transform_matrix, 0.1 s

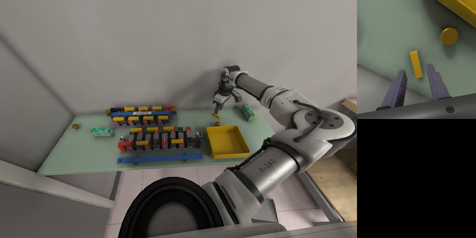R 724 -296 54, -2 0 -100, -66 76 1, 34. Base. Head -6 48. Camera 248 -9 543, 66 -7 -75, -11 -99 0
matrix: -0.755 -0.655 -0.016 0.724 -0.655 0.755 -0.002 -0.296 0.013 0.009 -1.000 0.054; gripper: 0.034
base: 0.000 0.000 0.000
head: -0.108 0.845

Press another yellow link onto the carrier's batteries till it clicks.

matrix: -0.761 -0.649 -0.016 0.725 -0.649 0.761 -0.002 -0.296 0.013 0.009 -1.000 0.047
